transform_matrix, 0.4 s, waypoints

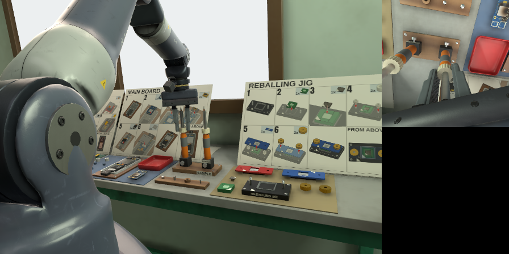R 534 365 145, 0 0 -100, -76 65 0, 23. Base. Camera 33 -290 313, 62 76 -20, 76 -64 -8
matrix: -0.648 -0.762 -0.002 0.534 -0.762 0.648 0.000 0.365 0.001 0.001 -1.000 0.145; gripper: 0.023
base: 0.000 0.000 0.000

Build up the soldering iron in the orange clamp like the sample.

matrix: -0.648 -0.762 -0.003 0.534 -0.762 0.648 -0.001 0.365 0.003 0.001 -1.000 0.145; gripper: 0.038
